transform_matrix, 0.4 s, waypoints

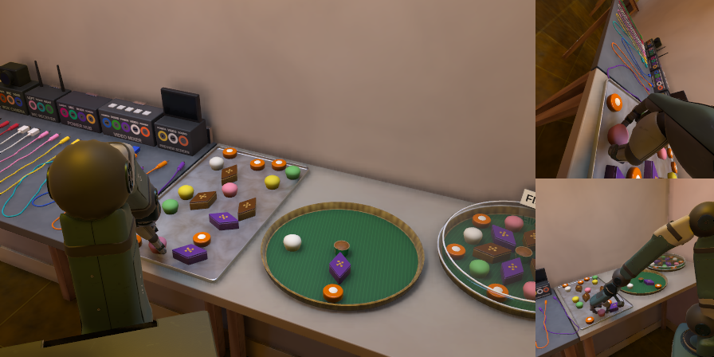R 490 -60 29, 9 -32 -94, 96 28 0, 21, tips 15 21 124, 16 71 125, 7 43 69. Base. Camera -579 -85 849, 82 -17 -54, -22 -97 -3
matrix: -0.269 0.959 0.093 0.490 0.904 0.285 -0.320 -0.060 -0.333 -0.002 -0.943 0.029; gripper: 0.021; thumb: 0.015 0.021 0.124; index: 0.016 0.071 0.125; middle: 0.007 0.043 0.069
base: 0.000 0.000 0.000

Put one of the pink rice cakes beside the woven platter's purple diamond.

matrix: -0.229 0.970 0.080 0.479 0.914 0.243 -0.325 -0.078 -0.334 -0.002 -0.942 0.064; gripper: 0.006; thumb: 0.015 0.024 0.124; index: 0.015 0.067 0.125
